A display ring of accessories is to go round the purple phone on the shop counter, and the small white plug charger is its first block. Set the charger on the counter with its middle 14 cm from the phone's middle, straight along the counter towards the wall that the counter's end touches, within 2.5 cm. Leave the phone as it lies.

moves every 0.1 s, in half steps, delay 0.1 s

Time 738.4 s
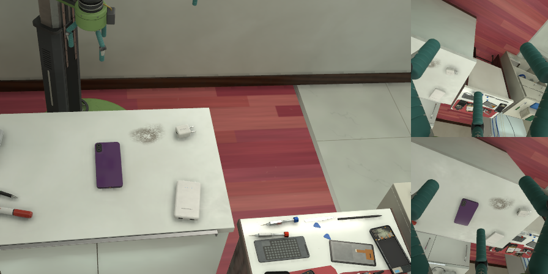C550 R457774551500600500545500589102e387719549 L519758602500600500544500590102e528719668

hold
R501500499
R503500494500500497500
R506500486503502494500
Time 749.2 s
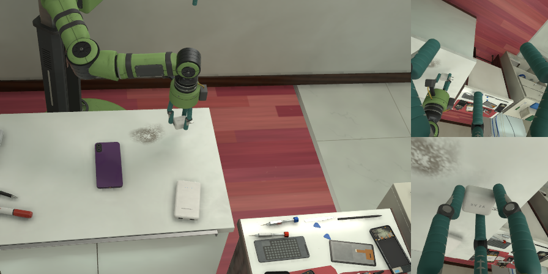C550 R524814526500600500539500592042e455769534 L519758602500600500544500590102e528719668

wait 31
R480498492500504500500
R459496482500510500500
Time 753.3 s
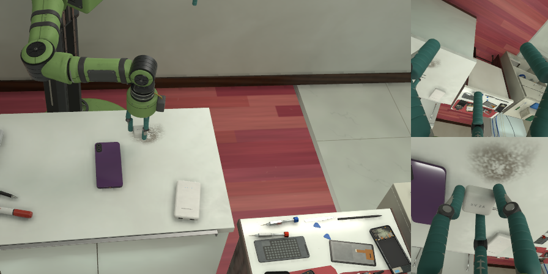C550 R493813512500600500556500583042e425768527 L519758602500600500544500590102e528719668

R377502445500520500500
R377504445500520500500
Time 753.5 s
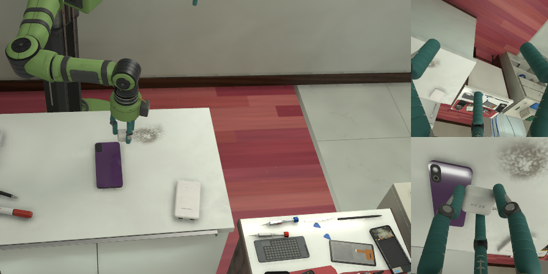C550 R482813507500600500561500579042e415766527 L519758602500600500544500590102e528719668

R378508444501522501500
R378510444501522501500
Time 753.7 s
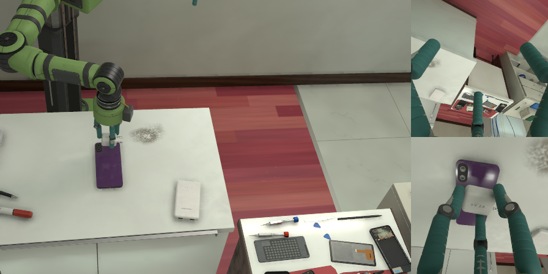C550 R471813502501600500566500575042e407763528 L518758602500600500544500590102e528719668

R382516445500522500500
R390522449500520500500
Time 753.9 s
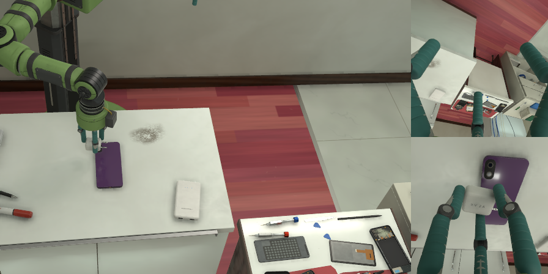C550 R464813499500600500570500572042e399760530 L519758602500600500544500590102e528719668

R404530458500518500500
R419536465499516501500
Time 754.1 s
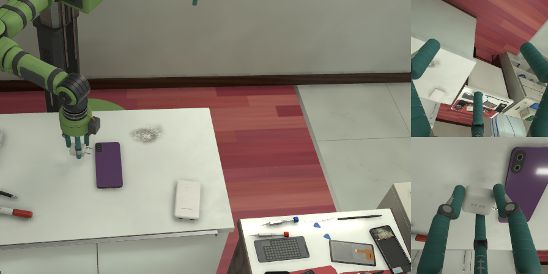C550 R451815493501600500575499566042e394758533 L519758602500600500544500590102e528719668

R441542475499510501500
R459542482
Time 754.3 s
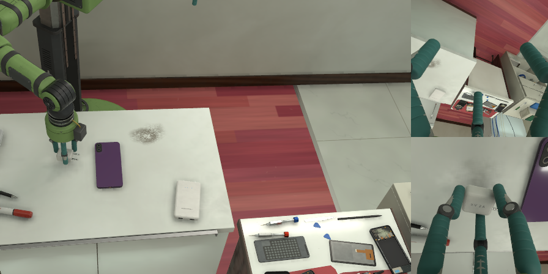C550 R444818490500600500578499562042e390756534 L518758602500600500544500590102e528719668

R477536489
R489528494
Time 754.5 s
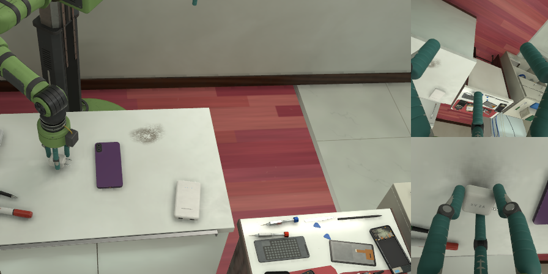C550 R440822488500600500579500561042e389755535 L519758602500600500544500590102e528719668

hold
R500508500
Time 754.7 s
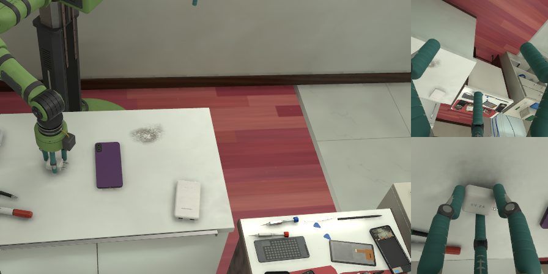C550 R438825487500600500579500561042e389755535 L519758602500600500544500590102e528719668

hold
hold
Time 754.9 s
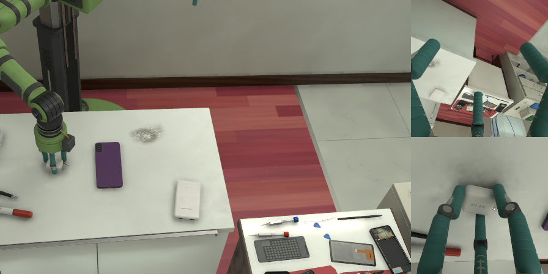C550 R438825487500600500579500561042e389755535 L519758602500600500544500590102e528719668

hold
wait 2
R500502500500500500524
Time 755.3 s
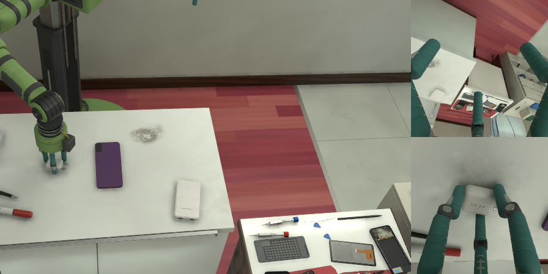C550 R438825487500600500579500561042e389755535 L519758602500600500544500590102e528719668

hold
hold
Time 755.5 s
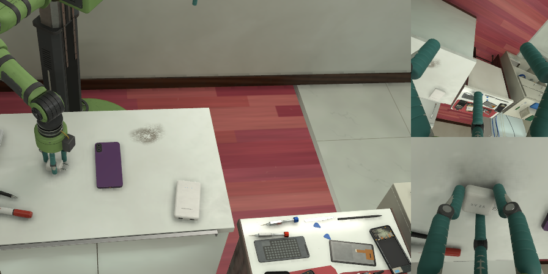C550 R438826487500600500579500561046e389755535 L519758602500600500544500590102e528719668

hold
R500490500
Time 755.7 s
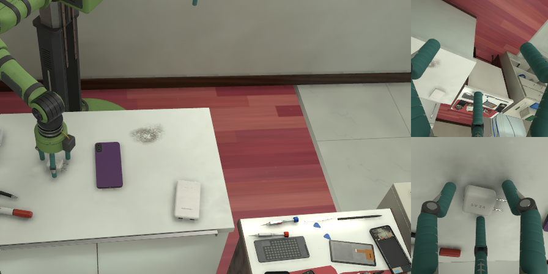C550 R438826487500600500579500561066e389755535 L519758602500600500544500590102e528719668

R500472500
R500444503
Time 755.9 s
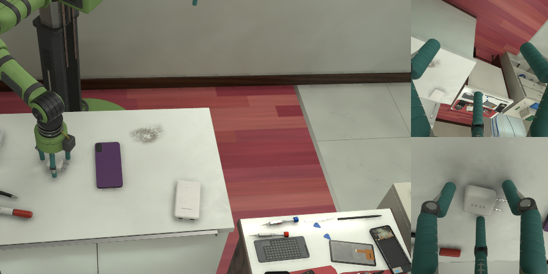C550 R438826487500600500579500561066e389755535 L519758602500600500544500590102e528719668

R499412510
R497388523
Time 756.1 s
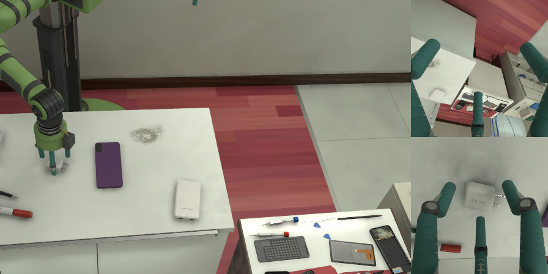C550 R438822487500600500579500561066e388755535 L519758601500600500544500590102e528719668

R494380537
R492390545
